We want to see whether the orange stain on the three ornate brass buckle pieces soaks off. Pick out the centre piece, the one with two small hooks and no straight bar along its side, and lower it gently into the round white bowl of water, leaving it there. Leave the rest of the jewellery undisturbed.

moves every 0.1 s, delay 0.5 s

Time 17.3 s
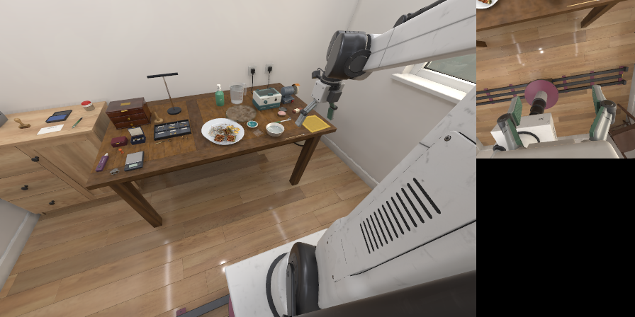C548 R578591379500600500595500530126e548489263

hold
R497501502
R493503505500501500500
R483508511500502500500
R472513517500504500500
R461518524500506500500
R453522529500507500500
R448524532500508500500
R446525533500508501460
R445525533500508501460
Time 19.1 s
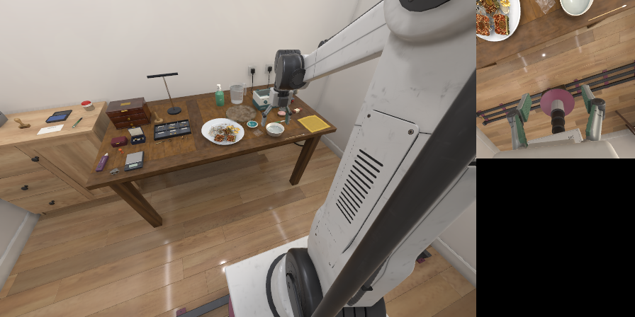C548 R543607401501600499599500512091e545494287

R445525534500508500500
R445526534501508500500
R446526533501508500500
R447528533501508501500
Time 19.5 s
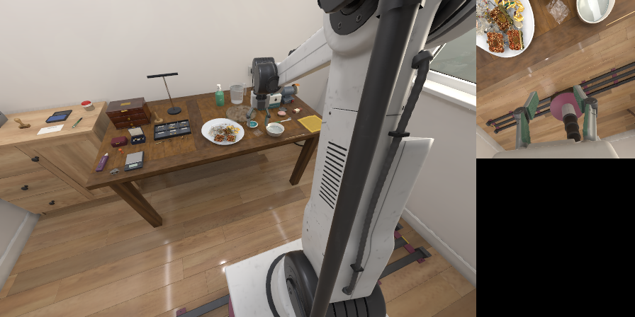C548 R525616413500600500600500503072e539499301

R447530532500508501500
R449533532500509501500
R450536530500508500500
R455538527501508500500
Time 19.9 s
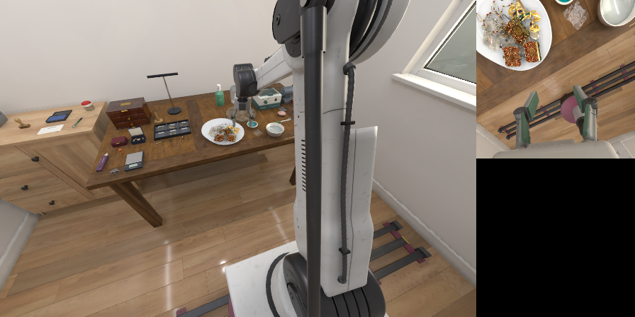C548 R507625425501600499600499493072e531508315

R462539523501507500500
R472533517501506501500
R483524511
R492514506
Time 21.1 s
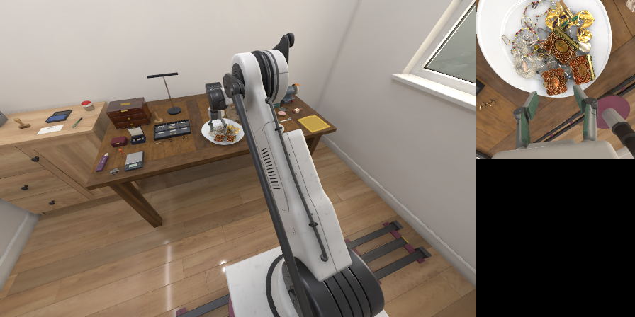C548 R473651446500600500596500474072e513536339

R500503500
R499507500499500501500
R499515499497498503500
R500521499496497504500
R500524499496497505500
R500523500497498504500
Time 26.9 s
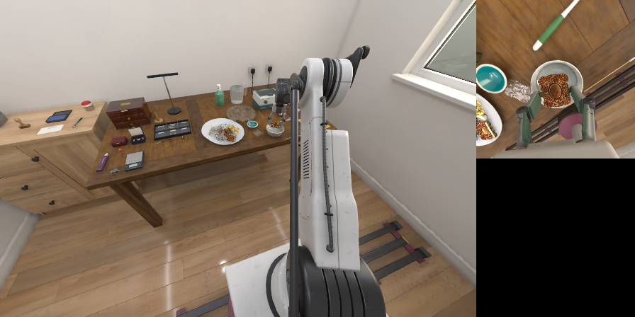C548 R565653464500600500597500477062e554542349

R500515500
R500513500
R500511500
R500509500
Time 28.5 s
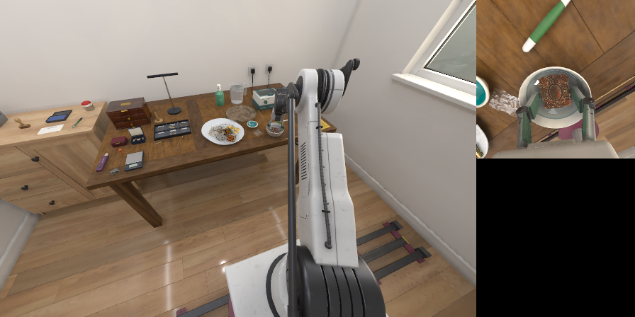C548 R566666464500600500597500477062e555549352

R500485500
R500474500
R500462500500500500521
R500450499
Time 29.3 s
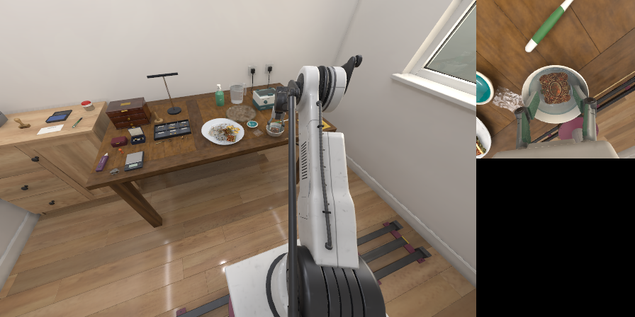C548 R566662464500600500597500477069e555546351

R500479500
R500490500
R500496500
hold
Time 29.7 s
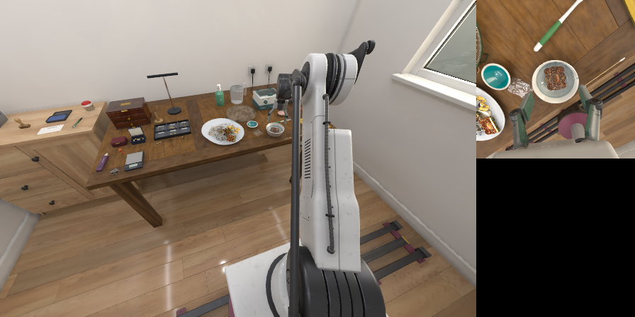C548 R566644464500600500597500477089e554538346

hold
hold
hold
hold
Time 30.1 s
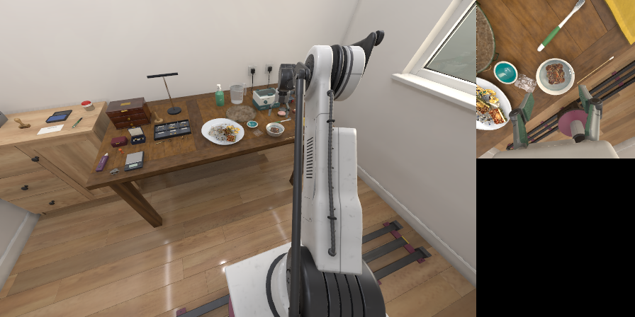C548 R566635464500600500597500477089e554534344

hold
hold
hold
hold
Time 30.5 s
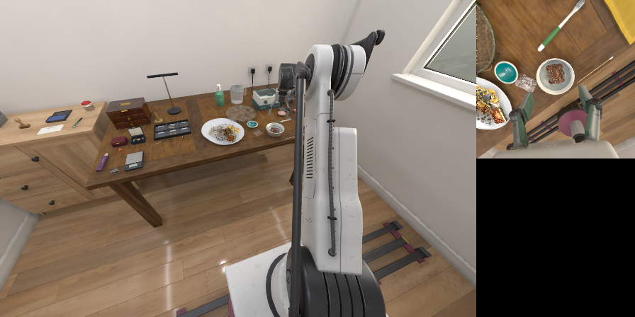C548 R566635464500600500597500477089e554534343

hold
hold
hold
hold
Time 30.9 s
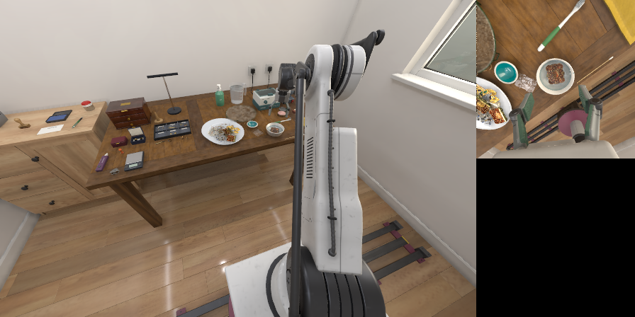C548 R566635464500600500597500477089e554534343

hold
hold
hold
hold
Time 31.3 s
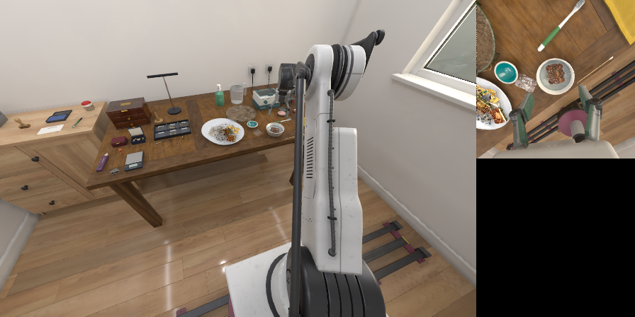C548 R566635464500600500597500477089e554534343

hold
hold
hold
hold
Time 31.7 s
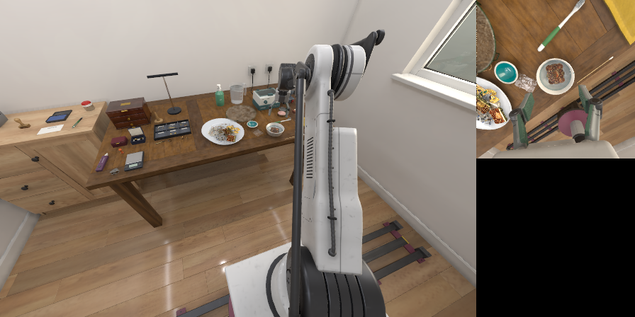C548 R566635464500600500597500477089e554534343

done
